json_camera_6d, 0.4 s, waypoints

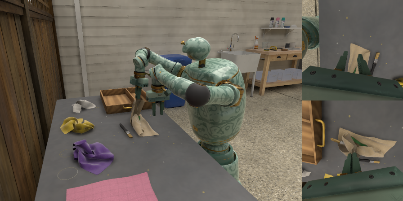R -80 -22 1285, -10 95 28, 74 26 -62, 2. L 34 65 1110, 0 94 33, -95 11 -31, 30. Base. Camera 563, 0 -94 -33
{"right": {"position": [-0.080, -0.022, 1.285], "rotation": [0.668, -0.149, 0.729, 0.738, 0.261, -0.622], "gripper": 0.002}, "left": {"position": [0.034, 0.065, 1.110], "rotation": [0.325, 0.314, -0.892, -0.946, 0.109, -0.306], "gripper": 0.030}, "base": [0.000, 0.000, 0.000]}

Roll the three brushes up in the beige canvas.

{"right": {"position": [-0.083, -0.011, 1.285], "rotation": [0.650, -0.163, 0.742, 0.754, 0.260, -0.603], "gripper": 0.003}, "left": {"position": [0.034, 0.065, 1.110], "rotation": [0.325, 0.314, -0.892, -0.946, 0.109, -0.306], "gripper": 0.030}, "base": [0.000, 0.000, 0.000]}
